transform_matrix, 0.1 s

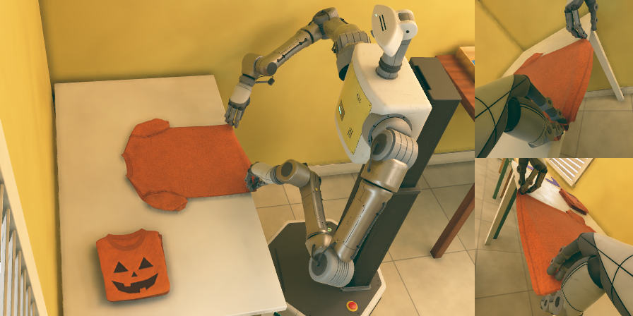R 393 -352 803, 8 12 -99, 54 83 14, 34, tips 14 25 134, 25 76 135, 6 76 135, -11 74 131. L 371 -19 804, 10 -10 -99, -68 72 -14, 0, tips 18 -47 133, 28 -57 137, 3 -51 135, -12 -50 131. Base. Camera 811 1280 2365, -18 -66 -72, -98 14 12
right matrix: -0.838 0.539 0.079 0.393 0.545 0.830 0.116 -0.352 -0.003 0.141 -0.990 0.803; gripper: 0.034; thumb: 0.014 0.025 0.134; index: 0.025 0.076 0.135; middle: 0.006 0.076 0.135; ring: -0.011 0.074 0.131
left matrix: -0.731 -0.676 0.096 0.371 -0.683 0.723 -0.102 -0.019 0.000 -0.140 -0.990 0.804; gripper: 0.000; thumb: 0.018 -0.047 0.133; index: 0.028 -0.057 0.137; middle: 0.003 -0.051 0.135; ring: -0.012 -0.050 0.131
base: 0.000 0.000 0.000

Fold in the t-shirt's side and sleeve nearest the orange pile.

right matrix: -0.838 0.539 0.078 0.391 0.545 0.830 0.115 -0.356 -0.003 0.139 -0.990 0.801; index: 0.024 0.076 0.135; middle: 0.007 0.076 0.136; ring: -0.011 0.076 0.131
left matrix: -0.731 -0.676 0.096 0.371 -0.682 0.724 -0.102 -0.019 0.000 -0.140 -0.990 0.805; thumb: 0.022 -0.081 0.115; index: 0.018 -0.032 0.124; middle: 0.006 -0.041 0.128; ring: -0.012 -0.052 0.132
